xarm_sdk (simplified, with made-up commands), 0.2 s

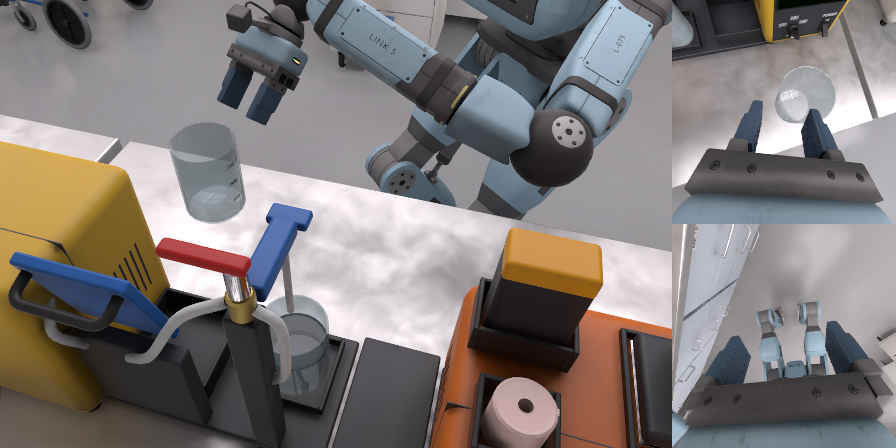R 510 -31 1134, 0 0 -100, 0 -100 0, 94. L 724 193 1083, 66 25 -71, 36 -93 0, 50. Camera 913 823 1520, -32 -61 -73, -88 47 0
right.set_servo_cartesian([510.4, -31.5, 1134.1, -180.0, 0.0, 0.0])
right.set_gripper_position(850)
left.set_servo_cartesian([724.3, 192.7, 1083.0, 179.8, -45.1, 21.1])
left.set_gripper_position(452)

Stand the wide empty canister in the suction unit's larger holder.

right.set_servo_cartesian([510.4, -31.2, 1134.2, -180.0, 0.0, 0.0])
left.set_servo_cartesian([726.0, 194.1, 1081.0, 179.8, -45.1, 21.2])
